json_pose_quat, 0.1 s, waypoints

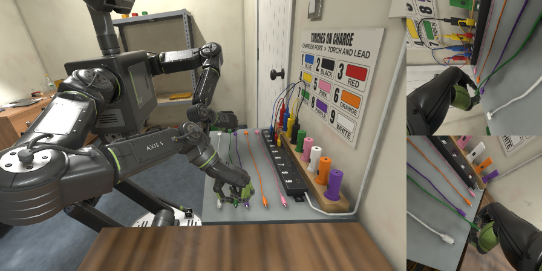R 408 -335 835, 2 -25 -97, 100 1 2, 1, tips 17 35 106, 19 57 108, 6 44 66, -10 42 58, -22 41 53. L 411 91 847, 4 70 -71, -100 -1 -7, 5, tips 14 -33 124, 15 -62 125, 7 -44 66, -10 -42 59, -22 -40 53. Base. Camera 396 -733 1241, -11 89 -44, 99 7 -11
{"right": {"position": [0.408, -0.335, 0.835], "rotation": [0.099, 0.699, 0.703, -0.083], "gripper": 0.001, "thumb": [0.017, 0.035, 0.106], "index": [0.019, 0.057, 0.108], "middle": [0.006, 0.044, 0.066], "ring": [-0.010, 0.042, 0.058], "little": [-0.022, 0.041, 0.053]}, "left": {"position": [0.411, 0.091, 0.847], "rotation": [0.290, -0.665, 0.643, 0.246], "gripper": 0.005, "thumb": [0.014, -0.033, 0.124], "index": [0.015, -0.062, 0.125], "middle": [0.007, -0.044, 0.066], "ring": [-0.010, -0.042, 0.059], "little": [-0.022, -0.040, 0.053]}, "base": [0.000, 0.000, 0.000]}

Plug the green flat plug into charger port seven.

{"right": {"position": [0.410, -0.323, 0.860], "rotation": [0.091, 0.725, 0.682, -0.035], "gripper": 0.000, "thumb": [0.018, 0.038, 0.106], "index": [0.020, 0.052, 0.104], "middle": [0.006, 0.044, 0.065], "ring": [-0.011, 0.043, 0.058], "little": [-0.021, 0.041, 0.052]}, "left": {"position": [0.406, 0.085, 0.871], "rotation": [0.289, -0.662, 0.646, 0.245], "gripper": 0.000, "thumb": [0.014, -0.040, 0.122], "index": [0.016, -0.056, 0.124], "middle": [0.007, -0.045, 0.064], "ring": [-0.010, -0.042, 0.058], "little": [-0.022, -0.041, 0.053]}, "base": [0.000, 0.001, 0.000]}
